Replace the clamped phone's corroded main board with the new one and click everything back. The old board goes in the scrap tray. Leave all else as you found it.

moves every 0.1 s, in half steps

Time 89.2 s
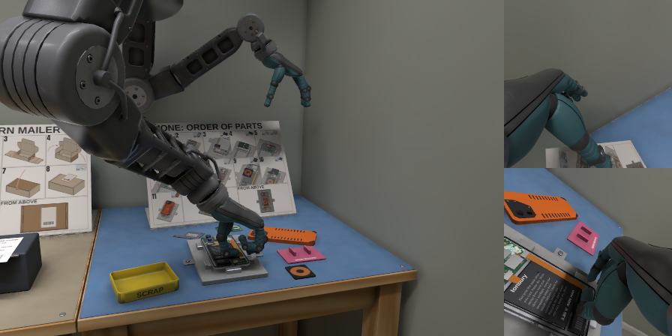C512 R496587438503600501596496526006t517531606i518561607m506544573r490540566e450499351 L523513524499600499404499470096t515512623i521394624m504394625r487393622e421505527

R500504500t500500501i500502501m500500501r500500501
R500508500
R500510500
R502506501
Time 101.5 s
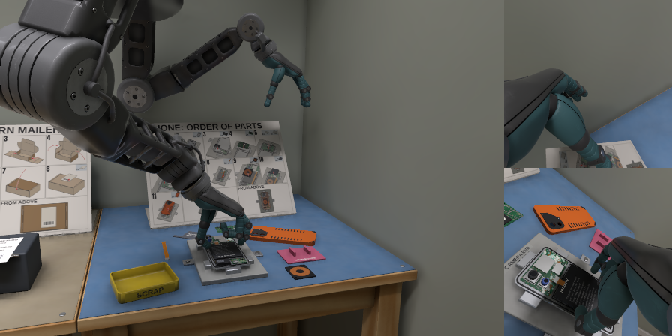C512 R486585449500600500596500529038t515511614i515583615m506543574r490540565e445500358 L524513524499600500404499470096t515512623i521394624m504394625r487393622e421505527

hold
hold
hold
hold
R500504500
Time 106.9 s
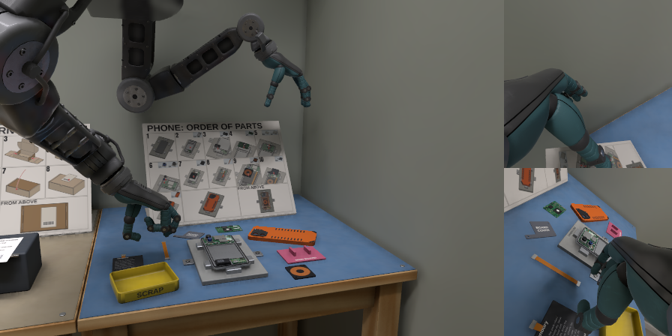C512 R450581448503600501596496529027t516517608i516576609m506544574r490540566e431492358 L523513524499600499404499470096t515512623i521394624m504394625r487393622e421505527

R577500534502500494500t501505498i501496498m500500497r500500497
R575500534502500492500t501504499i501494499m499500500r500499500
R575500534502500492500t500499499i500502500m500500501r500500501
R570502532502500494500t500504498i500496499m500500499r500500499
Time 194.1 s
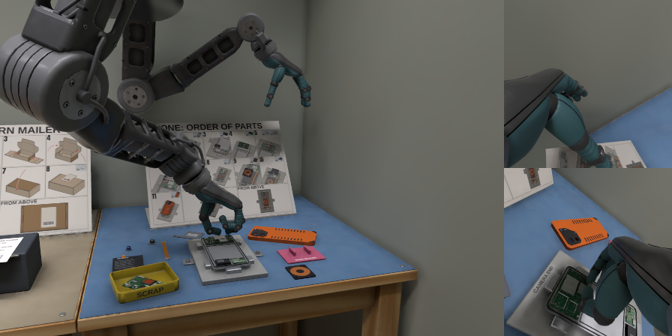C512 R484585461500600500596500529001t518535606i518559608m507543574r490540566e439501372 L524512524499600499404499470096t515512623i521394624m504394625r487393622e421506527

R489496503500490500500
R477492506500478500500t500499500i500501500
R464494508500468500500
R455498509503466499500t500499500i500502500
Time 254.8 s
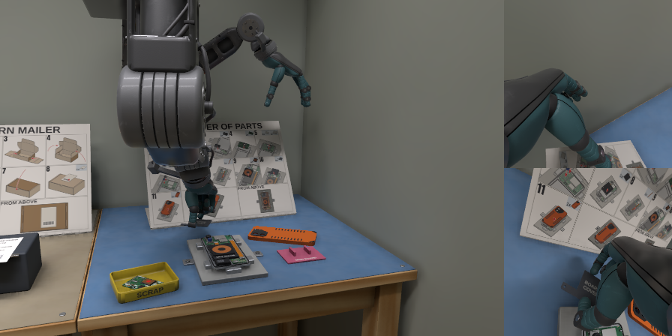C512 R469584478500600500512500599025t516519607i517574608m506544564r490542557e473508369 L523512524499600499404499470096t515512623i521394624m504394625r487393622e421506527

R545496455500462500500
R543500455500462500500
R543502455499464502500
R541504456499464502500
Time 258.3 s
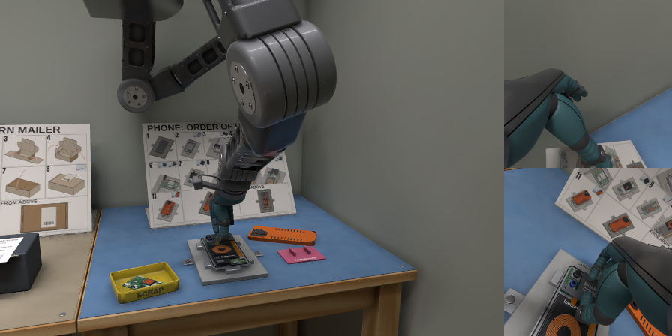C512 R482587464500600500471500596008t517528605i519560605m506543572r490540564e507499363 L524512524499600499404499471096t515512623i521394624m504394625r487393622e421506527

Rt501507499i500496499m500500499r500500499
Rt500500502i499506503m500500502r500500502
R500502500m500500501
R500506500
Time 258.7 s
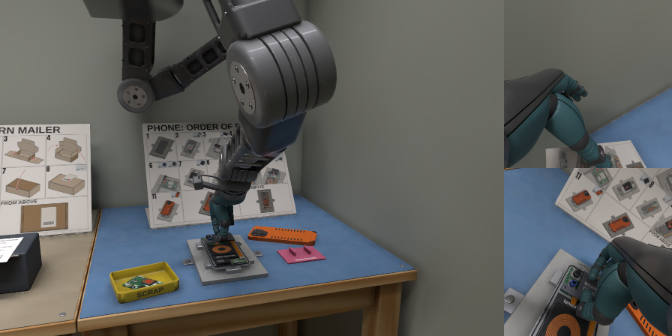C512 R482587464500600500471500596009t517530606i518564608m506543574r490540566e507499363 L524512524499600499404499470096t515512623i521394624m504394625r487393622e421506527

R500510500
R499512502t500499500
R500516500
R500520500i499501501
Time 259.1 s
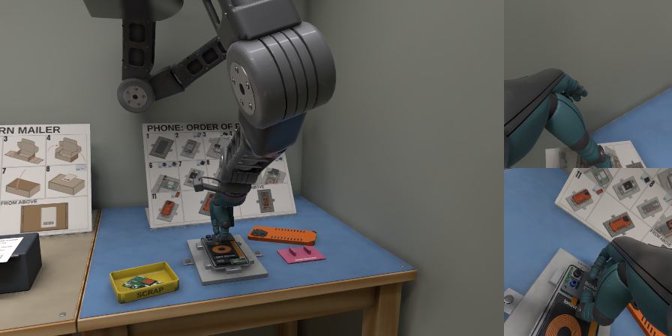C512 R482588465500600500471500596009t517529605i518564606m506543574r490540566e507499364 L524512524499600499404499471096t515512623i521394624m504394625r487393622e421505527

R498524499
hold
R501514498t500499502i499503503
R501506496
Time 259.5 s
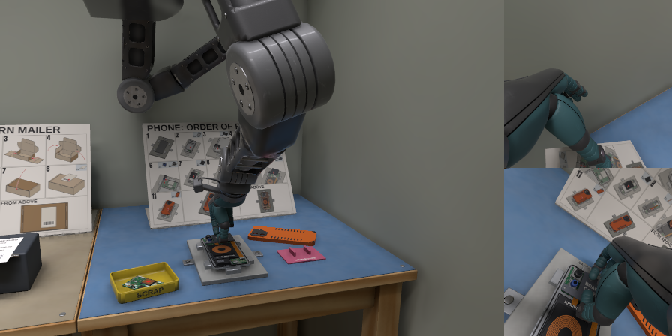C512 R482588465500600500470500596009t517529605i518563606m506543574r490540566e507499364 L524513524499600499404499470096t515512623i521394624m504394625r487393622e421505527

R501496496t500499503i498504504
R501488496
Ri498504502
R502494501t500500499i499501500
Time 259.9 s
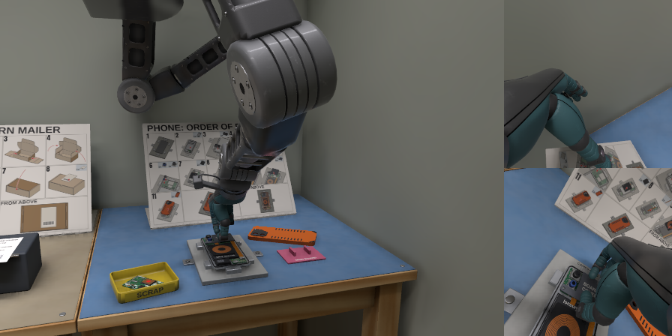C512 R482587464500600500471500596012t517529608i517567610m506543574r490540566e507499363 L524512524499600499404499471096t515512623i521394624m504394625r487393622e421506527

Ri500499499
Ri500498498
R500498500
R502484501i500499499
R509470505500504500500i500499500
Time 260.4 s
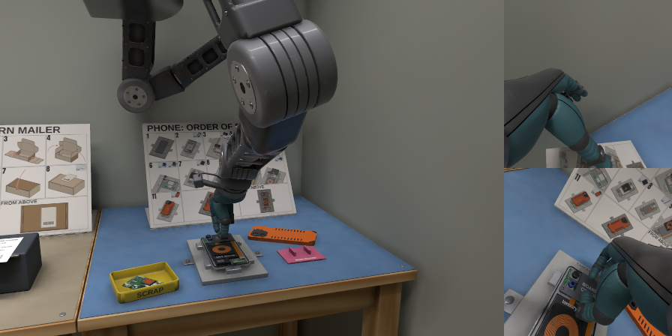C512 R482585464500600500471500596011t517529606i517566608m506543574r490540566e507498362 L523512524499600499404499470096t515512623i521394624m504394625r487393622e421506527

R534468519501516498500
R559474533500528500500
R578486545500536500500
R590494549500538500500
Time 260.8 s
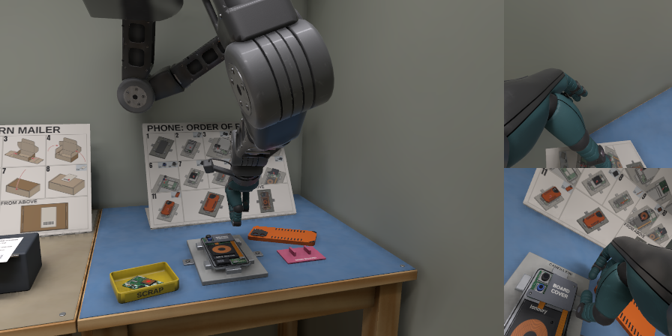C512 R493580470500600500487500599010t517529606i517565608m506543574r490540566e506499363 L524512524499600499404499470096t515512623i521394624m504394625r487393622e421506527

R591500551500538500500
R591500549501538498500
R583500544501536498500
R570500538501530498500e496510539
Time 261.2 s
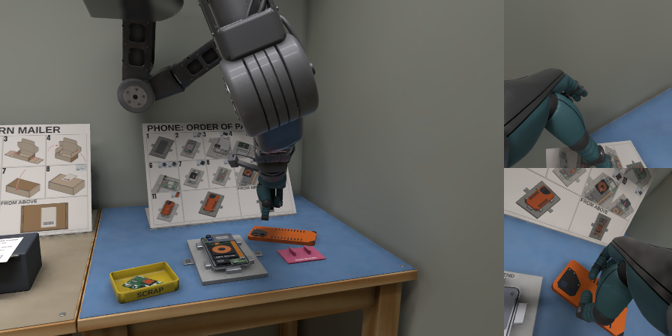C512 R511580480500600500514500599010t517529606i517565608m506543574r490540566e504502370 L524512524499600500404499470096t515512623i521394624m504394625r487393622e421506527

R552500529500520500500
R536500520500510500500
R517500507500504500500
hold
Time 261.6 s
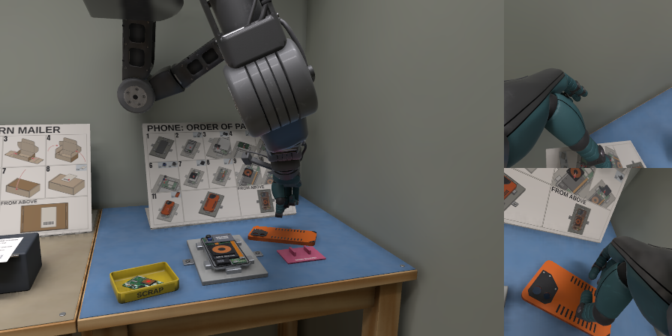C512 R519580484500600500523500597010t517529606i517565608m506543574r490540566e505502375 L524512524499600500404499470096t515512623i521394624m504394625r487393622e421506527

R500500500
hold
hold
Rt501497504i500503505m500500505
Rt501487514i499515515m499502520
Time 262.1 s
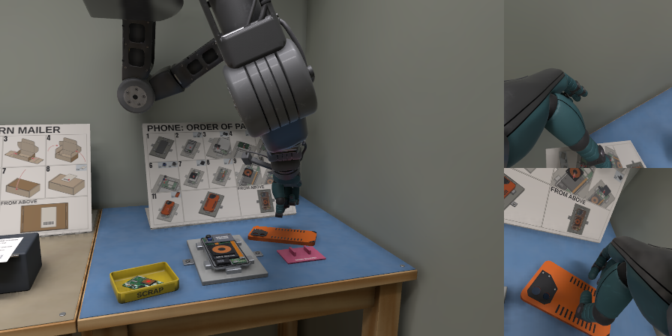C512 R519580484500600500523500597013t518527609i517567611m506543577r490540566e505503375 L524512524499600499404499470096t515512623i521394624m504394625r487393622e421506527

Rt500474518i500529517m498523542
Rt498465512i506535509m499555544
Rt499474504i505521502m501553529
Rt498485499i506508500m502540509
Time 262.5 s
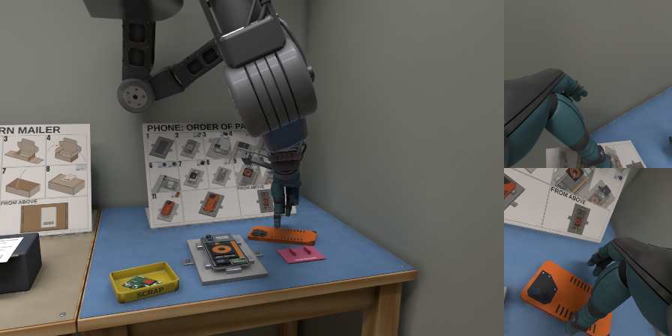C512 R519580484500600500523500597091t517492624i521603625m505594625r490540566e505503375 L524512524499600499404499470096t515512623i521394624m504394625r487393622e421506527

Rt498494498i503504499m501518500
hold
hold
R500514500t500502501i500501500m500498500
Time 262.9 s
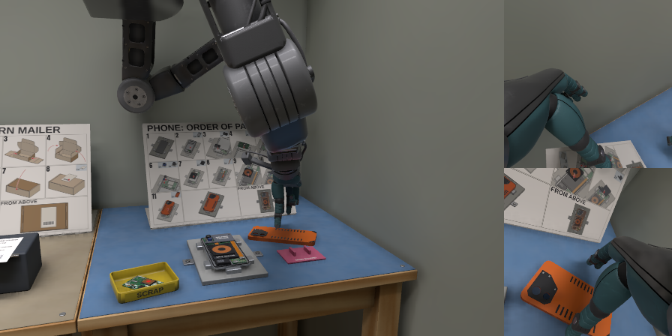C512 R519580484500600500523500597096t515488623i524603625m506606625r490540566e505503375 L524512524499600499404499470096t515512623i521394624m504394625r487393622e421506527

R500528500t500504501i500498500m500495500
R499536502t500510503i500497501m500496501r500500499
R500534500t500502500i500498500m500498500r500500501
R500522500r500500501
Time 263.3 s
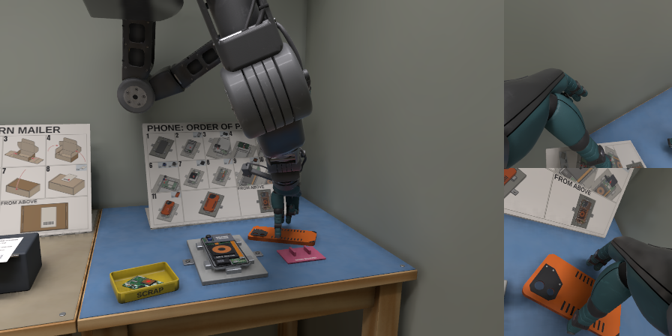C512 R519587484500600500523500597091t515495625i523600626m506602625r490540566e504503378 L524512524499600500404499470096t515512623i521394624m504394625r487393622e421506527

Rt500497499r500500501
Ri500504499
Ri500504498
Ri501504498
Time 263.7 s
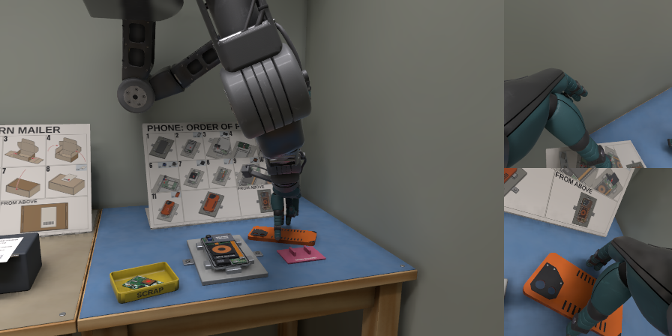C512 R519587485500600500523500597093t515492624i523600626m506602625r490540567e503503378 L524512524499600499404499471096t515512623i521394624m504394625r487393622e421506527

R499502497i500501499
R499504496
R499508496
R501510498
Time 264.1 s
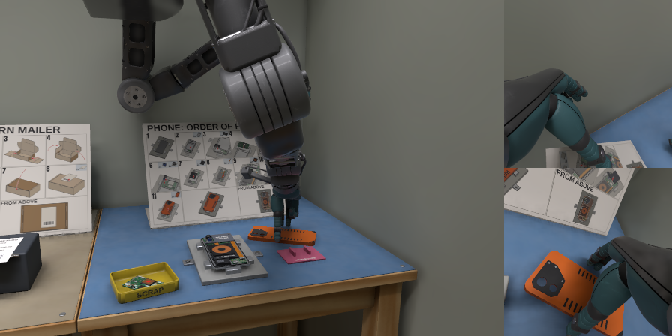C512 R519588484500600500523500597094t515492624i523601625m506602625r490540567e503503378 L524512524499600499404499470096t515512623i521394624m504394625r487393622e421506527

R500512500
R500512500
R500508500
R500506500
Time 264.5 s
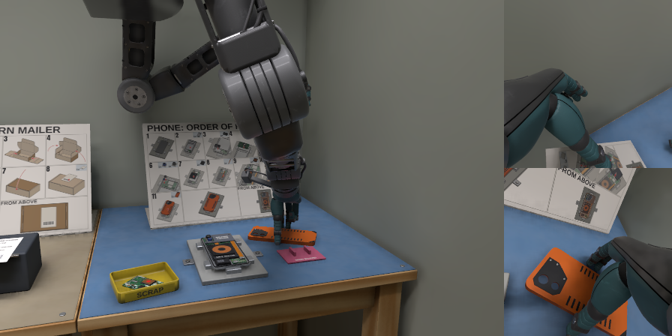C512 R519590484500600500523500597094t515492624i523601625m506601625r490540567e503504379 L524512524499600499404499470096t515512623i521394624m504394625r487393622e421506527

hold
hold
R498502499
Rt500513500i500487500m500487500
hold
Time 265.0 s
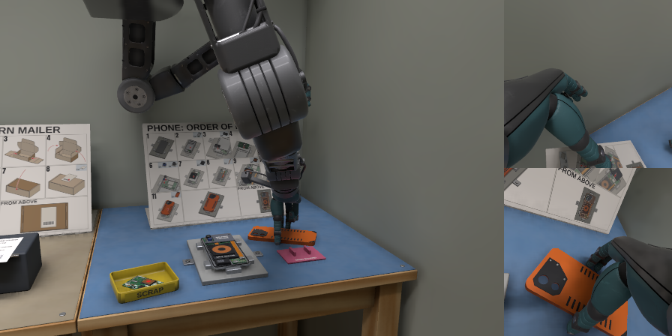C512 R519590484500600501523499597081t515499625i523594626m506596625r490540567e503504379 L524512524499600499404499470096t515512623i521394624m504394625r487393622e421506527

Rt500509500i500492500m500492500r500500499
Rt500503501i500501501m500500501
Rt501510501i500497501m500498500r500500497
Rt501517501i500493501m500494500r500500497
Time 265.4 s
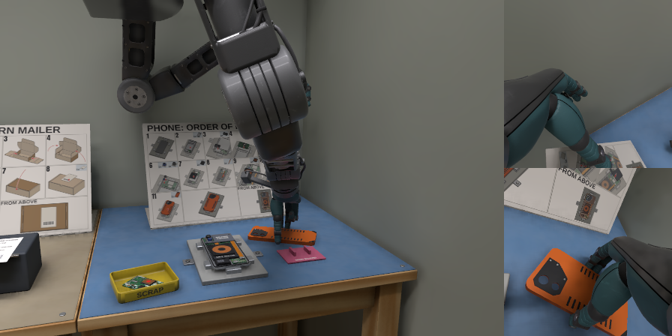C512 R519590484500600501523499597075t515502625i524593626m506593625r490540565e503504379 L524512524499600499404499471096t515512623i521394624m504394625r487393622e421506527

Ri499492500r500500497
R501498498t501516500i499489500m500491500r500500497
R501488498r500500497
R499472497t501516500r500500497
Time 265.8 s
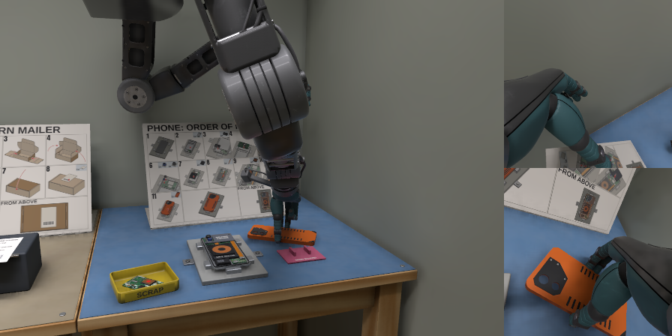C512 R519589484500600500523500597074t515503625i523591625m506592625r490540561e503504378 L523513524499600499404499471096t515512623i521394624m504394625r487393622e421506527

R494458494501504498500r500501497
R482454484500512500500
R468460473500520500500t500517500r500501497
R463472465500530500500
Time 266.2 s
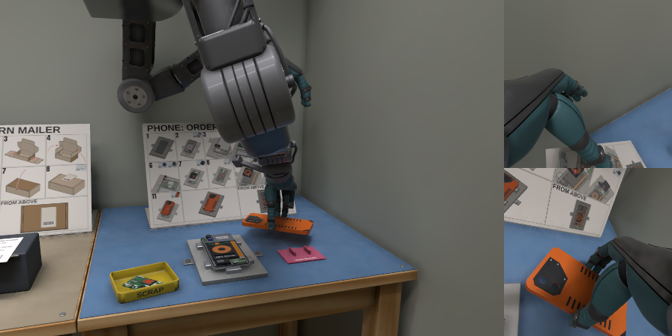C512 R514580480500600500533500594074t515503625i523591625m506592625r490542557e498504372 L524512524499600499404499471096t515512623i521394624m504394625r487393622e421506527

R459486462500536500500
R457496462500538500500r500501499
R457498462500538500500e416506474
R456500461498538499500e417502476
